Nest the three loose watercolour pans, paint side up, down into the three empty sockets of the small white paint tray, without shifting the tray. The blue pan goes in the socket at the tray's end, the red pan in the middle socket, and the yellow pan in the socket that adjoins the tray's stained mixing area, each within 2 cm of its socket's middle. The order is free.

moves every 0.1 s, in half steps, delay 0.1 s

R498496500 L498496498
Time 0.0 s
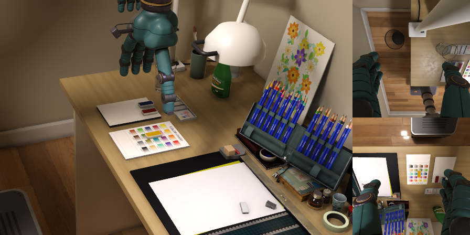C532 R499701612500600499456501590201t500381732i537616735m500616735r463616735e458522564 L486707748500600500543500410201t500620732i537383734m500383734r463383734e410543716

Ri500504499r500504499
Ri500517493r500517493
R498498498i500528487r500528487
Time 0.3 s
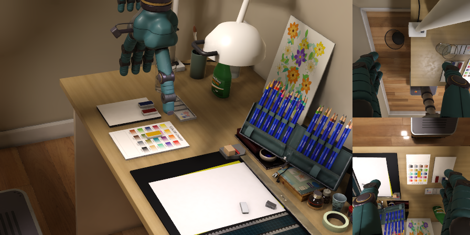C532 R499701612500600499456501590201t500381732i537619734m500616735r463619734e458522564 L486706748500600500543500410201t500620732i537383734m500383734r463383734e410543716

Ri500537478r500537478 L498498500
hold
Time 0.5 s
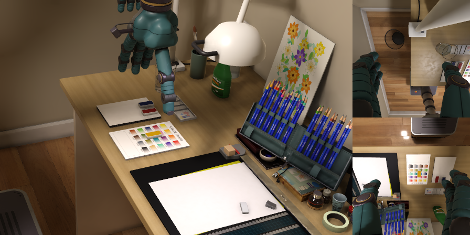C532 R499701612500600499456501590201t500381732i537637726m500616735r463637726e458522564 L486706748500600500543500410201t500620732i537383734m500383734r463383734e410543716

Ri500520485r500520485
Ri500511491r500511491
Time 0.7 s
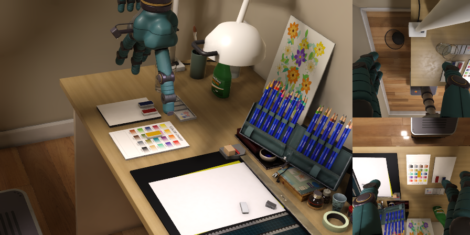C532 R499701612500600499456501590201t500380732i537656714m500616735r463656714e458522564 L486707748500600500543500410201t500620732i537383734m500383734r463383734e410543716

hold
Rt500501500
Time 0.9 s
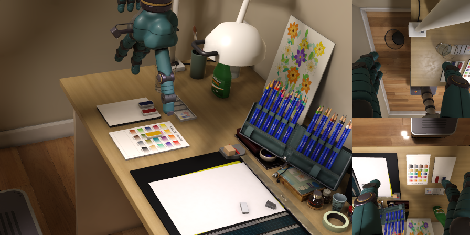C532 R499701612500600499456501590201t500380732i537663707m500616735r463663707e458522564 L486707748500600500543500410201t500620732i537383734m500383734r463383734e410543716

R498498502500498500500t500506500m500494500
R499500506500492500500t500512500m500489500
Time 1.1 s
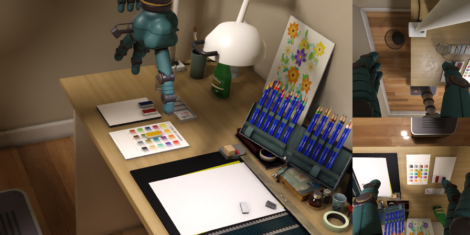C532 R499701612500600499456501590201t500381732i537664707m500616735r463664707e458522564 L486707748500600500543500410201t500620732i537383734m500383734r463383734e410543716

R500504512500486500500t500511500m500489500
R501508518500482500500t500510499m500489499
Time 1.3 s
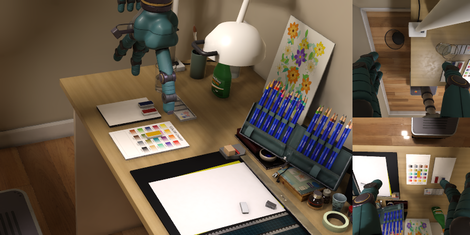C532 R499702613500600499453501588190t500389732i537664707m500608735r463664707e458523564 L486707748500600500543500410201t500620732i537383734m500383734r463383734e410543716

R503512524500474500500t500507500m500489500
R503516526502468500500t500506500m500489500
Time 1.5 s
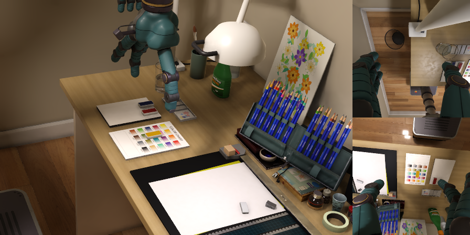C532 R500703615500600499446500584178t500394732i537664707m500601735r463664707e459524565 L486707748500600500543500410201t500620732i537383734m500383734r463383734e410543716

R505520528502464500500t500506500m500488500
R505526528502462500500t500507500m500489500
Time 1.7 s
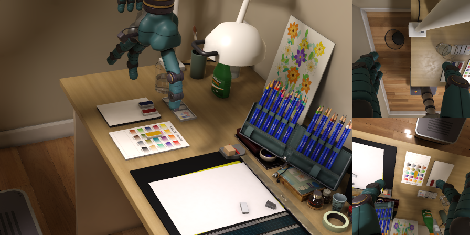C532 R500705618499600500436500577168t500398732i537664707m500595735r463664707e461527566 L486707749500600500543500410201t500620732i537383734m500383734r463383734e410543716

R503530524502462500500t500508500m500489500
R502534522502460498500t500508500m500488500
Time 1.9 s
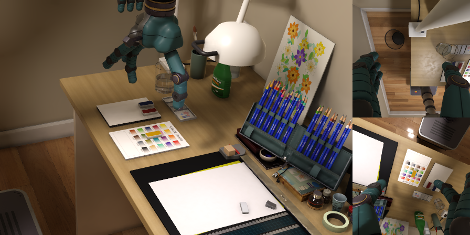C532 R501709621499600499425500566157t500402732i537664707m500587735r463664707e464531566 L486707748500600500543500410201t500620732i537383734m500383734r463383734e410543716

R502536520502460498500t500508500m500488500
R502540520504460499500t500508499m500488500
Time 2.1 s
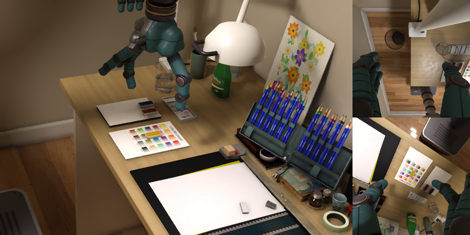C532 R502713623499600499415500553145t500406733i537664707m500580735r463664707e467535567 L486707748500600500543500410201t500620732i537383734m500383734r463383734e410543716

R501542516504462499500t500509499m500488500
R500544510502462500500t500509500m500488500
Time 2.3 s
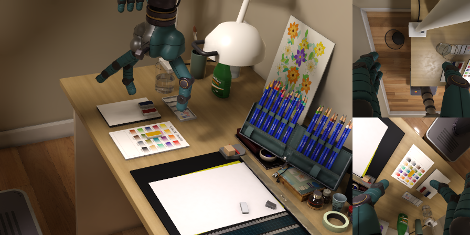C532 R502718625498600500408499540134t500411732i537664707m500573735r463664707e469540568 L486707749500600500543500410201t500620732i537383734m500383734r463383734e410543716

R502544510502462498500t500510500m500488500
R500544508502460498500t500510500m500488500
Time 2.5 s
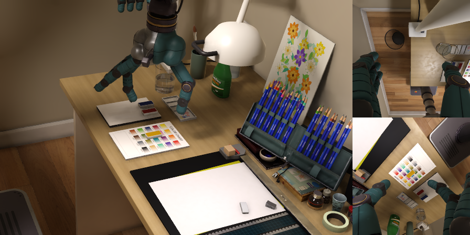C532 R502723627498600500403498526122t500416732i537664707m500566735r463664707e472545568 L486707748500600500543500410201t500620732i537383734m500383734r463383734e410543716

R499544506502460500500t500511500m500488500
R499542504502462500500t500510500m500488500
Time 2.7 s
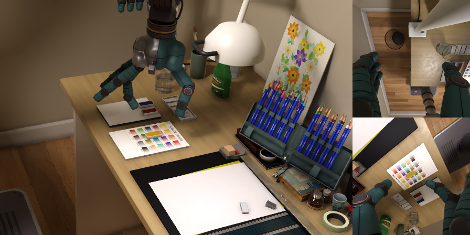C532 R503728627498600499401498510109t500422732i537664707m500559735r463664707e474549569 L486707749500600500543500410201t500620732i537383734m500383734r463383734e410543716

R498540502502462500500t500510500m500488493
R498536502502462498500t500511500m500488485
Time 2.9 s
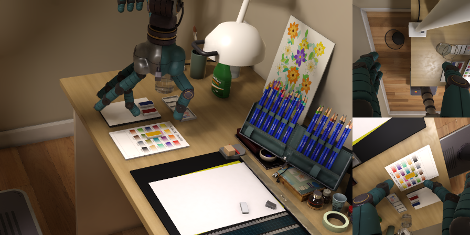C532 R503733628497600499400497496096t500427732i537664707m500552735r463664707e476555569 L486707748500600500543500410201t500620732i537383734m500383734r463383734e410543716

R498534500502462498500t500512500m500488479
R498532500502464500500t500512500m500496490
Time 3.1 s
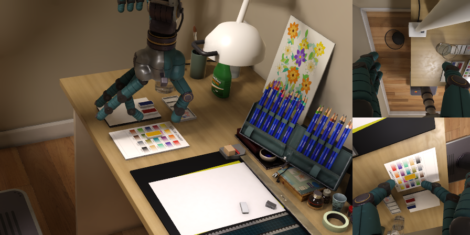C532 R503737628498600499402497481080t500433732i537664707m500542724r463664707e478559569 L486707748500600500543500410201t500620732i537383734m500383734r463383734e410543716

R498528500502470500500t500512500m500497490
R498522500502476500500t500512496m500498495
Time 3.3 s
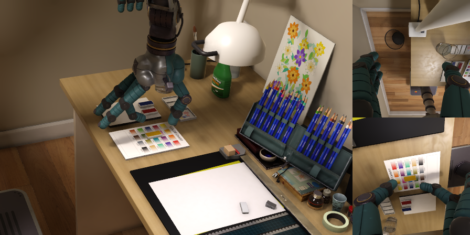C532 R503741628497600499405497468070t500440732i537664707m500539716r463664707e479563569 L486707749500600500543500410201t500620732i537383734m500383734r463383734e410543716

R498516500502482498500t500512489m500498495
R498510500500488498500t500512484
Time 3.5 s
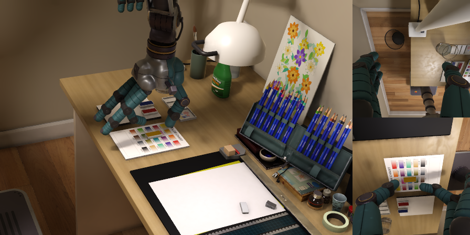C532 R503743628497600499409497459061t500447730i537664707m500537711r463664707e480566569 L486707748500600500543500410201t500620732i537383734m500383734r463383734e410543716

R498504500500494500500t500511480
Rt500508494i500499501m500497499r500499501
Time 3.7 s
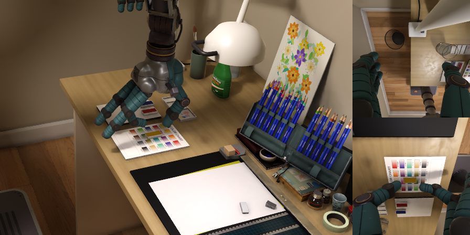C532 R503745628498600499410497456052t500456720i537664707m500537711r463664707e480567569 L486707748500600500543500410201t500620732i537383734m500383734r463383734e410543716

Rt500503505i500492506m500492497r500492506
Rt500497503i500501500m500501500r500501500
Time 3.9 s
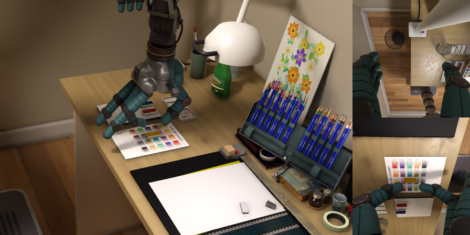C532 R503745628497600499410497456044t500461715i537662708m500534710r463662708e480567569 L486707748500600500543500410201t500620732i537383734m500383734r463383734e410543716

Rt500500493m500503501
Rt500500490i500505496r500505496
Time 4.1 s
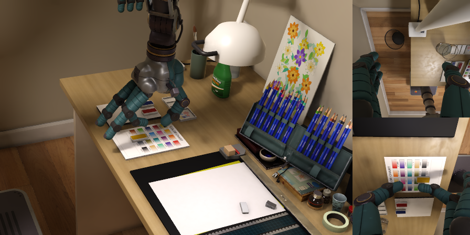C532 R503745628497600499410497456044t500460717i537661709m500533709r463661709e480567569 L486707748500600500543500410201t500620732i537383734m500383734r463383734e410543716

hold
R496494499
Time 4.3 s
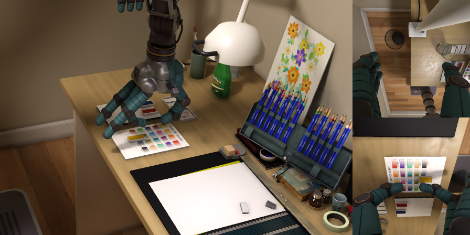C532 R503745628497600499410497456046t500461709i537664706m500536711r463664707e480567569 L486707748500600500543500410201t500620732i537383734m500383734r463383734e410543716

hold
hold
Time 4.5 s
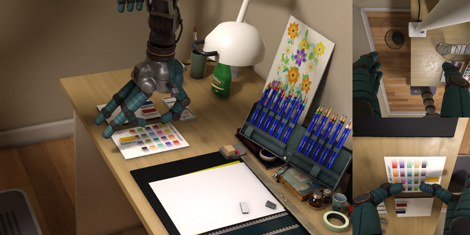C532 R503744628497600499410497456047t500461708i537664706m500537711r463664706e480567569 L486707748500600500543500410201t500620732i537383734m500383734r463383734e410543716

hold
R491498496
R482498491
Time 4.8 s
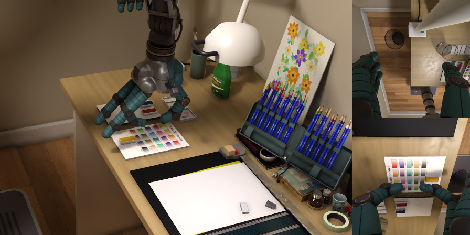C532 R503744628497600499410497456047t500461708i537664706m500537711r463664706e480567569 L486707748500600500543500410201t500620732i537383734m500383734r463383734e410543716

R471502485
R459504479
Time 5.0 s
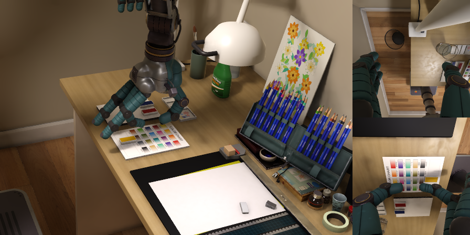C532 R501744628497600499410497456047t500461708i537664706m500537711r463664706e480566569 L486707748500600500543500410201t500620732i537383734m500383734r463383734e410543716

R448510473500502498500
R443514470
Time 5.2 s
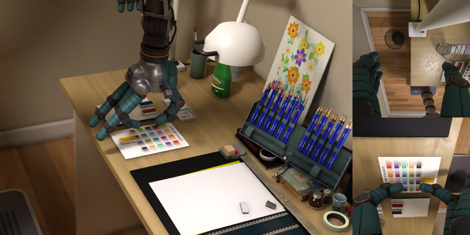C532 R496746625498600499410497456047t500461708i537664706m500537711r463664706e479563570 L486707748500600500543500410201t500620732i537383734m500383734r463383734e410543716

R448516473
R459516477498502500500
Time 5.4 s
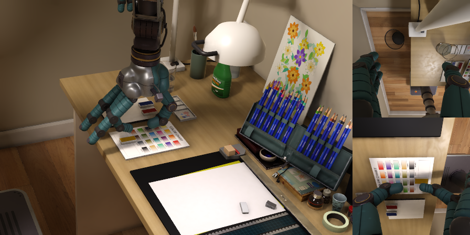C532 R491747623498600499410498457047t500461708i537664706m500537711r463664706e479562571 L486707748500600500543500410201t500620732i537383734m500383734r463383734e410543716

R471512485e504516501
R480510492e507520493
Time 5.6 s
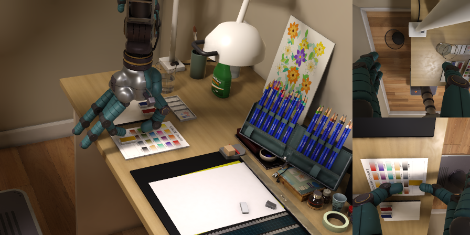C532 R487749620499600499410499457047t500461708i537664706m500537711r463664706e479562574 L486707749500600500543500410201t500620732i537383734m500383734r463383734e410543716

R491512494e507524497
R495516497e507524505
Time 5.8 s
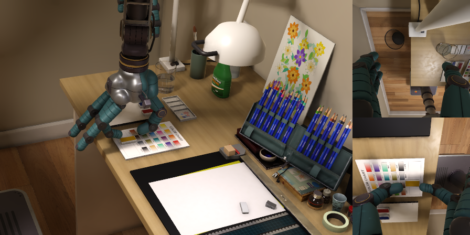C532 R485750619499600499409498458047t500461708i537664706m500537711r463664706e479563573 L486707749500600500543500410201t500620732i537383734m500383734r463383734e410543716

R496514499e505522507
R498506500e504516501
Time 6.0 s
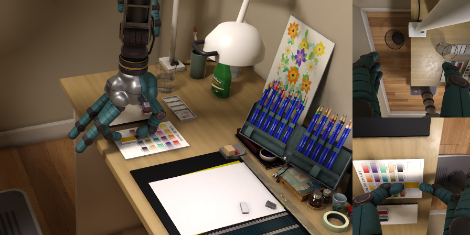C532 R485752619498600499409498458047t500461708i537664706m500537711r463664706e479565574 L486707748500600500543500410201t500620732i537383734m500383734r463383734e410543716

Re502510502
hold
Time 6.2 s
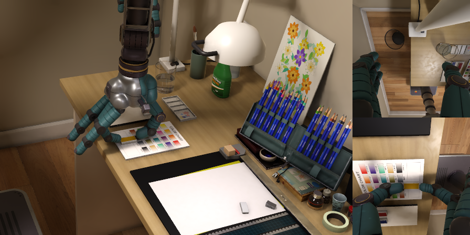C532 R485754619498600499409498458047t500461708i537664706m500537711r463664706e480566574 L486707749500600500543500410201t500620732i537383734m500383734r463383734e410543716

hold
Rt500502500m500497500
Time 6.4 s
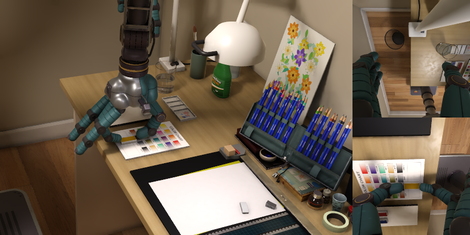C532 R485754619498600499409498458047t500461708i537664706m500537711r463664706e480565574 L486707748500600500543500410201t500620732i537383734m500383734r463383734e410543716

Rt500504500m500495500
Rm500495500
Rt500504500m500495500
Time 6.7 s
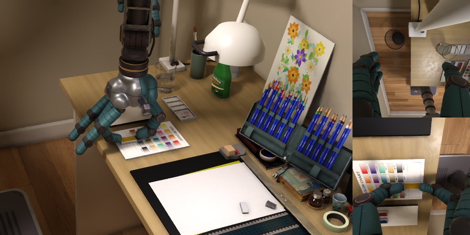C532 R485754619498600499409498458042t500463708i537664706m500534711r463664706e480565574 L486707749500600500543500410201t500620732i537383734m500383734r463383734e410543716

Rt500504500m500495500
Rt500500499i500497502m500498499r500497502
Ri500494505r500494505
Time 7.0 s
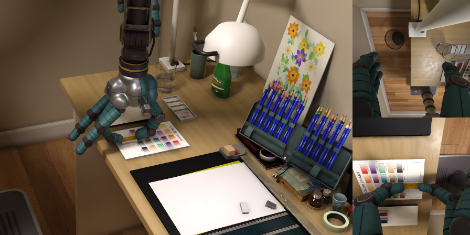C532 R485754619498600499409498458040t500464709i537664706m500533712r463664706e480565574 L486707749500600500543500410201t500620732i537383734m500383734r463383734e410543716

Ri500493506r500493506
Ri500494505r500494505
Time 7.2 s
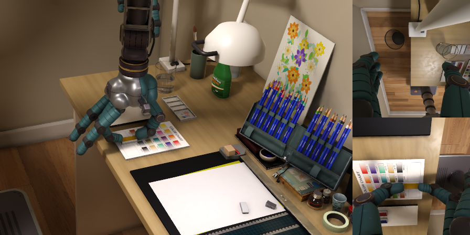C532 R485754619498600499409498458040t500463708i537660709m500532711r463660709e480565574 L486707748500600500543500410201t500620732i537383734m500383734r463383734e410543716

Ri500495504r500495504
hold
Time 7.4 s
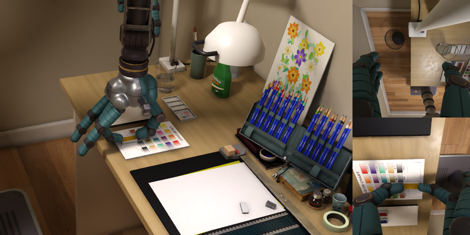C532 R485754619498600499409498458040t500463708i537657713m500532711r463657713e480565574 L486707748500600500543500410201t500620732i537383734m500383734r463383734e410543716

Rt500502500i500497502m500498499r500497502
R498490498
R498480502
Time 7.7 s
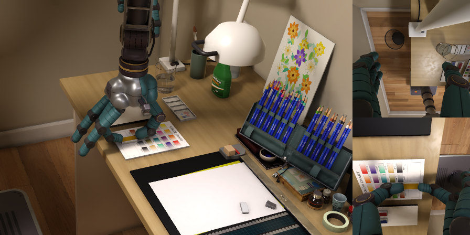C532 R485754619498600499409498458040t500463708i537655714m500532711r463655714e480565574 L486707748500600500543500410201t500620732i537383734m500383734r463383734e410543716

R505466513
R515460526
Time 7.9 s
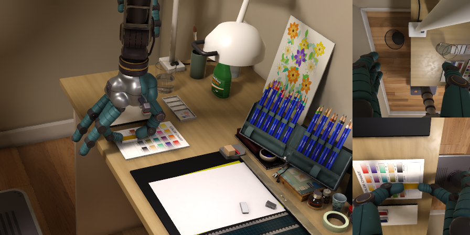C532 R485751619498600499409498458040t500463708i537653715m500532711r463653715e479563574 L486707748500600500543500410201t500620732i537383734m500383734r463383734e410543716

R531462547
R543470567500500502500
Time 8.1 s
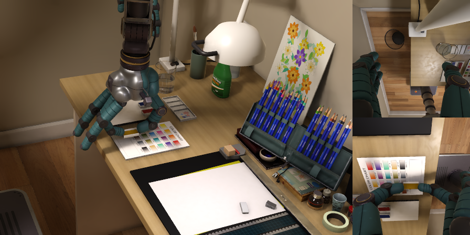C532 R486748622499600499409498458040t500463708i537653715m500532711r463653715e478562573 L486707748500600500543500410201t500620732i537383734m500383734r463383734e410543716

R552478582
R558486589
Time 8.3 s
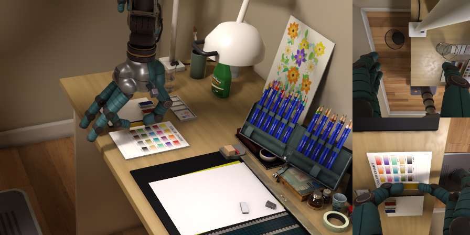C532 R491745628498600499410498457040t500463708i537653715m500532711r463653715e479562574 L486707749500600500543500410201t500620732i537383734m500383734r463383734e410543716

R559492595
R558496593502498498500
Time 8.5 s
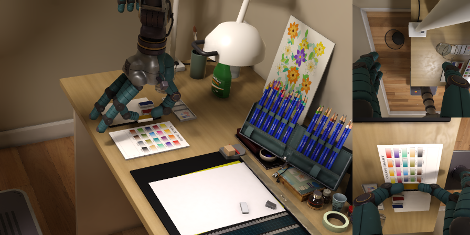C532 R497743638497600498410496458040t500463708i537653715m500532711r463653715e480567576 L486707748500600500543500410201t500620732i537383734m500383734r463383734e410543716

R560502592
R560506590
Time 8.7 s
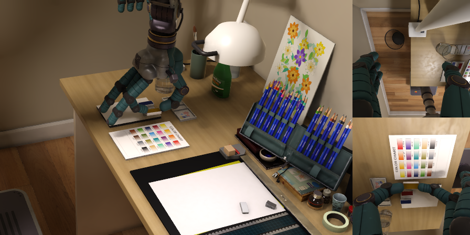C532 R504743648496600498410495457040t500463708i537653715m500532711r463653715e481572581 L486707748500600500543500410201t500620732i537383734m500383734r463383734e410543716

R558510589
R554512581
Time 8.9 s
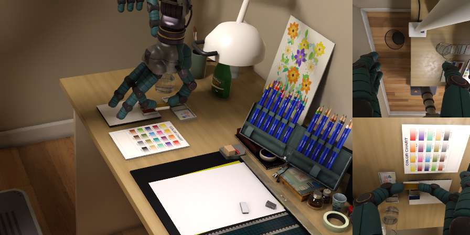C532 R510744657495600497410494457040t500463708i537653715m500532711r463653715e481579587 L486707749500600500543500410201t500620732i537383734m500383734r463383734e410543716

R545516565
R534516551
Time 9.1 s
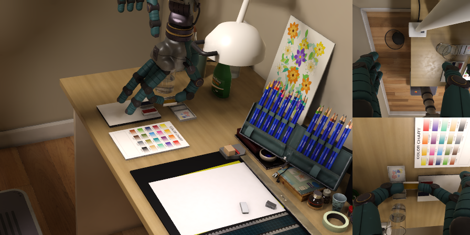C532 R516745666495600497410494457040t500463708i537653715m500532711r463653715e481586593 L486707749500600500543500410201t500620732i537383734m500383734r463383734e410543716

R522514532
R514510518
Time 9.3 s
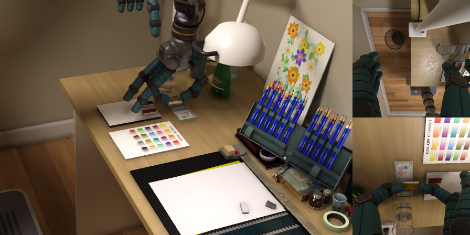C532 R520747672495600497410494457040t500463708i537653715m500532711r463653715e480591598 L486707749500600500543500410201t500620732i537383734m500383734r463383734e410543716

R507504505
hold
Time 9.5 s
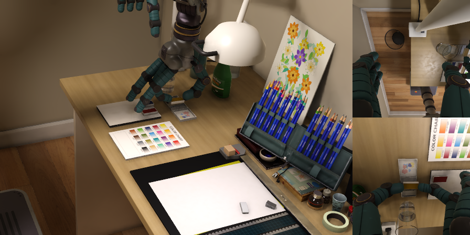C532 R522749675496600498410495457040t500463708i537653715m500532711r463653715e479594600 L486707749500600500543500410201t500620732i537383734m500383734r463383734e410543716

hold
R498496498502500498500
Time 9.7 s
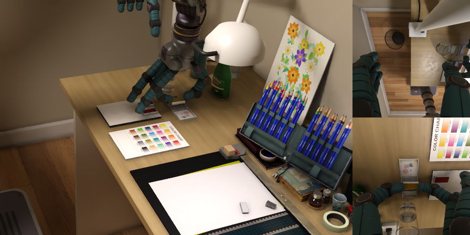C532 R522749675497600498410497457040t500463708i537653715m500532711r463653715e479593600 L486707749500600500543500410201t500620732i537383734m500383734r463383734e410543716

hold
L498496498
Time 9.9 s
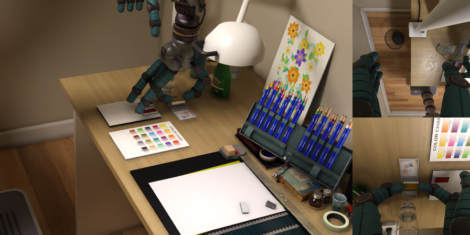C532 R522749675498600499410497457040t500463708i537653715m500532711r463653715e479593600 L486707749500600500543500410201t500620732i537383734m500383734r463383734e410543716

R500498498
R504502497
